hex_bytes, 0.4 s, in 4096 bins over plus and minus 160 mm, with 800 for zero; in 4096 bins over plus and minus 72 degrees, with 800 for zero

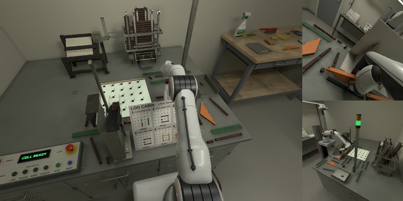R 160 781 636, 2 100 -8, 16 -8 -98, 3, tips 22 45 177, 23 76 179, 9 64 89, -14 61 79, -31 60 72. Base. Head -12 47. Camera 1642, 0 73 68, 100 0 0

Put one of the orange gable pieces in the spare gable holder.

7F17EC85C7EA7FD800FFF800800800800800800800800800800800800800800800800800800800800
